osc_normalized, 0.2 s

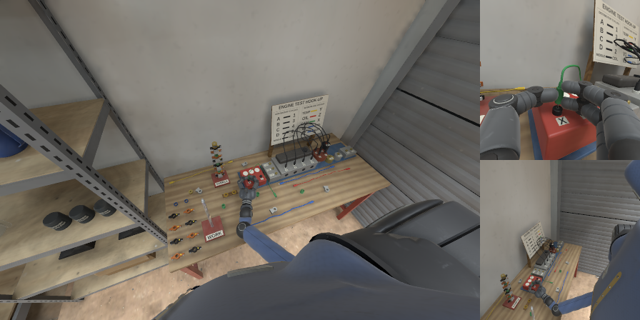R 718 -299 96, 91 -42 5, -42 -90 8, 4, tips 0 -14 159, 15 11 161, -15 12 160. Base. Camera 127 -31 1012, 62 -21 -75, -33 -94 0

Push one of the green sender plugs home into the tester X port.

[0.001, 0.002, -0.007, 0.000, 0.000, 0.000, 1.00, 0.000, 0.000, 0.000, 0.000, 0.000, 0.000, 0.000, 0.000, 0.000, 0.000, 0.000, 0.000]
